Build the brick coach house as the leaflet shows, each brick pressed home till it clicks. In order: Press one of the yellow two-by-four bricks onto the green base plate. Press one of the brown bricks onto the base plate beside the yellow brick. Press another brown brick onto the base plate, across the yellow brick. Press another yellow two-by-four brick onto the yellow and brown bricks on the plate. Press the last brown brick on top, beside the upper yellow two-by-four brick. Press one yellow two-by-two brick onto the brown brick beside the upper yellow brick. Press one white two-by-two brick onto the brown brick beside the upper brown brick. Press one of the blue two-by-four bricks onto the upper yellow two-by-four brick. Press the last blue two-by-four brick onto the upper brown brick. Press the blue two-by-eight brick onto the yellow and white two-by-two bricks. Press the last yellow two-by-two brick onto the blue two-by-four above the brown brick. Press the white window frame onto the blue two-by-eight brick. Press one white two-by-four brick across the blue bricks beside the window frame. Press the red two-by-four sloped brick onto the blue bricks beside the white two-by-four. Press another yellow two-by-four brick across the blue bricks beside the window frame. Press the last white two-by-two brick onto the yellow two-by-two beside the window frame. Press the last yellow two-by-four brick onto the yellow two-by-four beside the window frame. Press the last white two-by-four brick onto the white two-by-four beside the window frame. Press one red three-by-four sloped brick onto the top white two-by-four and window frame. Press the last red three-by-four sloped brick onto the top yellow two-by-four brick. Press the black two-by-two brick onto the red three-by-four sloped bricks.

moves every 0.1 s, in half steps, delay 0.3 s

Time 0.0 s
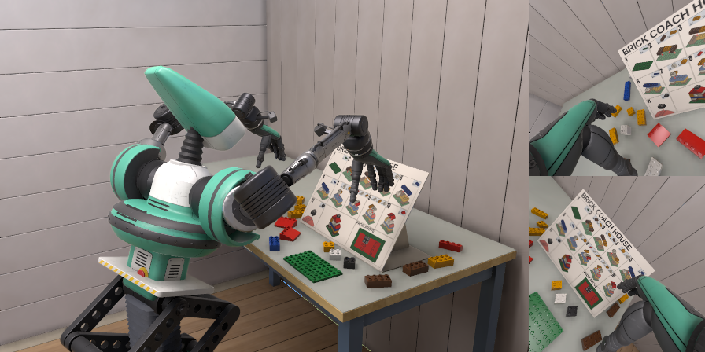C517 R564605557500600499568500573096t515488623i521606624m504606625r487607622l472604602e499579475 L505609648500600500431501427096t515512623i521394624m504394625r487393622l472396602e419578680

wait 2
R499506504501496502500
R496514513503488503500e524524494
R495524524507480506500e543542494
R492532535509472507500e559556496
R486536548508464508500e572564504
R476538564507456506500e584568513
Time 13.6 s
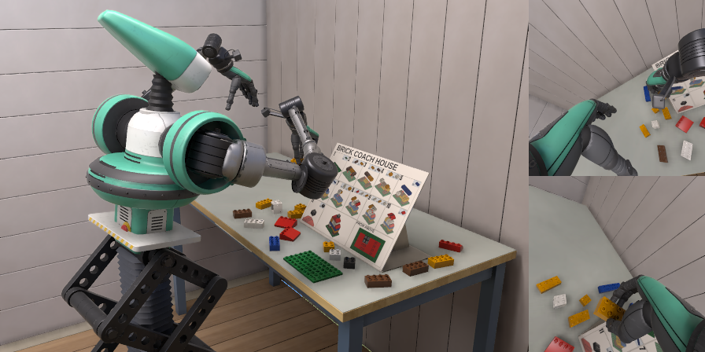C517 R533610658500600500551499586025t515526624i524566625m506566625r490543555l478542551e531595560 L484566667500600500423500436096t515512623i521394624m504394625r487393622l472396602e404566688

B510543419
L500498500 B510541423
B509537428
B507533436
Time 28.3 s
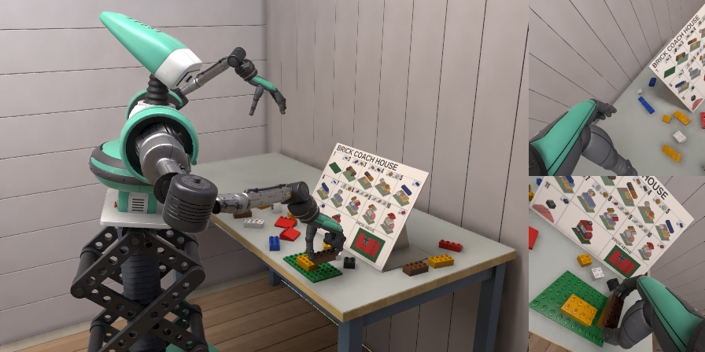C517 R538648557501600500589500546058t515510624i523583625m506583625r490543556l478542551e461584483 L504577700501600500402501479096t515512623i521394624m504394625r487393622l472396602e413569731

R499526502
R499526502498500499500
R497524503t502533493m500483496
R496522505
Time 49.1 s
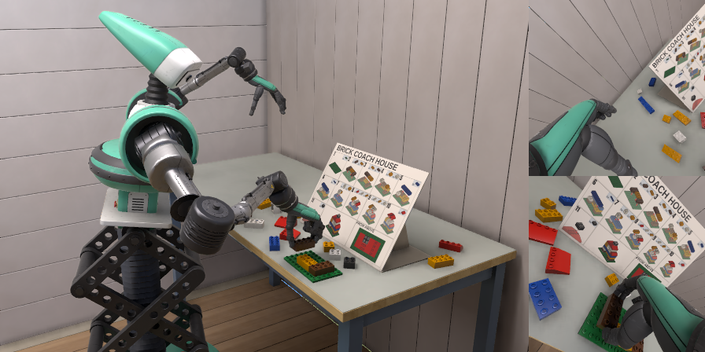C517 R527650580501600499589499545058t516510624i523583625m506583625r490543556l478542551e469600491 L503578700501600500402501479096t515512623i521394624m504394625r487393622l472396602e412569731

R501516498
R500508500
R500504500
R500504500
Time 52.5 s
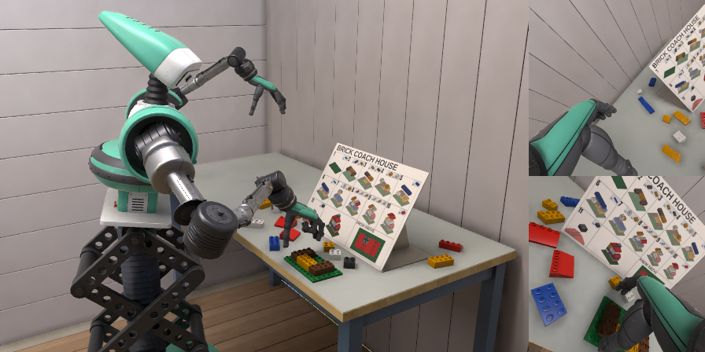C517 R526650585501600499589499545093t515493624i524601625m506601625r490541561l479540555e471605496 L503577700501600500402501479096t515512623i521394624m504394625r487393622l472396602e412569731

R468482622500496500500l500500501e546536617
R470484622e540524617
R470488622502498499500t500501500e532516621
R470490622502498499500
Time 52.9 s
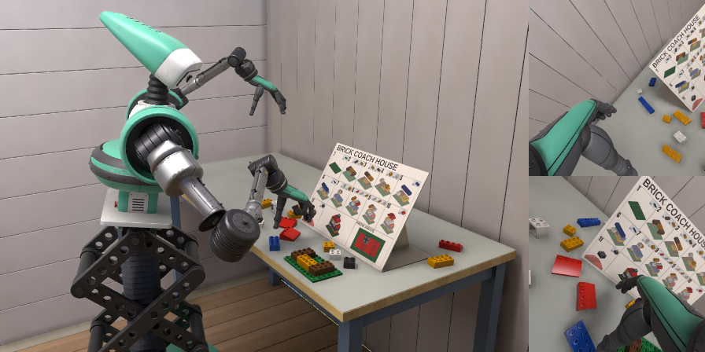C517 R520645609501600499588500547096t515490624i524604625m506603625r490540565l478539559e482617516 L504577700501600500402501479096t515512623i521394624m504394625r487393622l472396602e413569731

R470492622
R471494623500498500500
R471498623500494500500
R470502622502492501500e495484607
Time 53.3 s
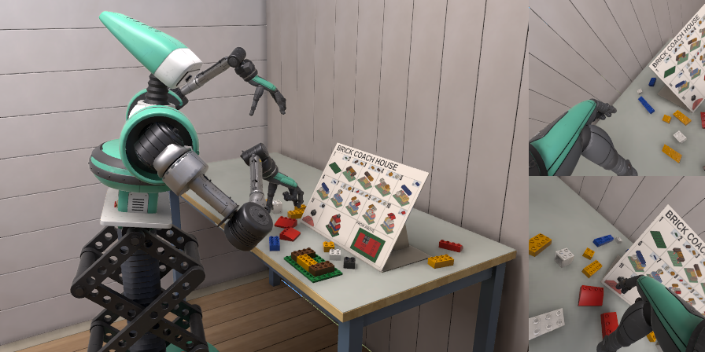C517 R514643633501600499587500549096t515491624i524604625m506603625r490540566l478539559e489621540 L504578700500600500402500479096t515512623i521394624m504394625r487393622l472396602e413569731

R470508622502488499500e497472599
R471514618502484499500e508448590
R472520613502482501500e515432579
R476520601502482501500e513426572
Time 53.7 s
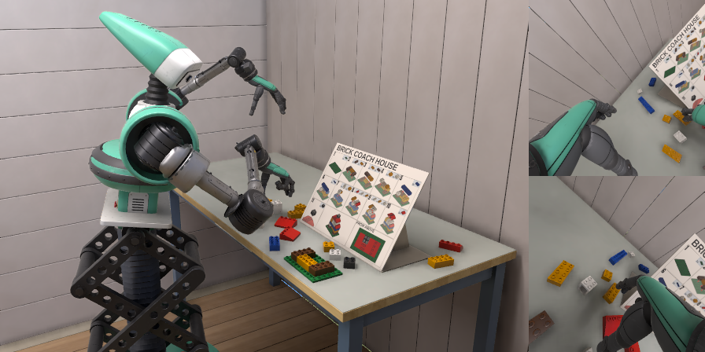C517 R509642658500600499586500552096t515491624i524604625m506603625r490540566l478539559e489619564 L503577701501600500402501479096t515512623i521394624m504394625r487393622l472396602e413569731

R480524584502484501500e505438562
R486524565502486501500e498450549
R493524540e494472529
R496518520502496501500
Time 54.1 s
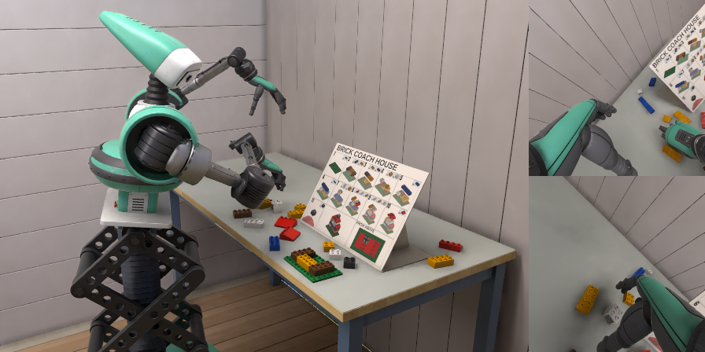C517 R503646681501600499579500561096t515491624i524604625m506603625r490540566l478539559e491607582 L504578701501600500402501479096t515512623i521394624m504394625r487393622l472396602e413569731

R498512506
hold
R500500500
hold
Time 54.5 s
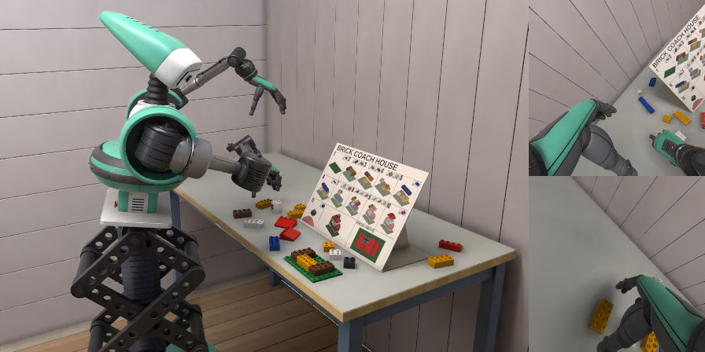C517 R501650691501600499575500566096t515491624i524604625m506603625r490540566l478539559e489601589 L504577701501600500402501479096t515512623i521394624m504394625r487393622l472396602e412569731

hold
R500516500t500508500i500493500m500494500
R498532501502498501500t500514500i500487500m500488500
R498542501t500514500i500487500m500487500
R500538500t500513500i500488500m500488500
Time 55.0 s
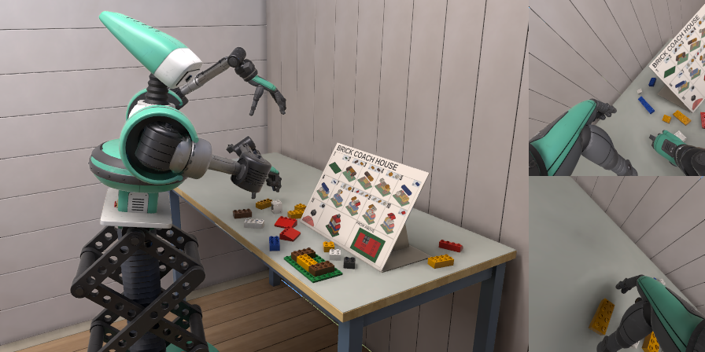C517 R501651691501600499575500566096t515491624i524603625m506603625r490540566l478539559e489601589 L504578701501600500402501479096t515512623i521394624m504394625r487393622l472396602e412569731

R500526500t500513500i500487500m500488500
R500514500t500505500i500489500m500489500
Rt500499500i499500500m500495500
R498506499t501516499i499493500m500495499r500500499l501500499
